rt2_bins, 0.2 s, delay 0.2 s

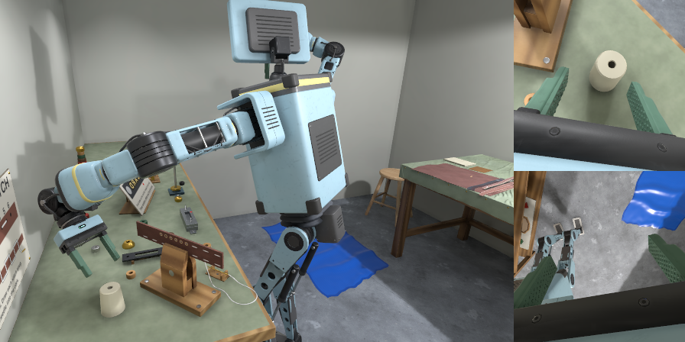R 326 -426 543, 0 0 -100, 0 -100 0, 110. L 182 690 112, -71 -3 -71, -4 100 -1, 71. Base. Camera -532 1085 625, 50 -80 -33, -84 -54 2

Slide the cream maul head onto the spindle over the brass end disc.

0 128 128 128 128 128 128 0 123 133 126 128 128 140 91 128 128 128
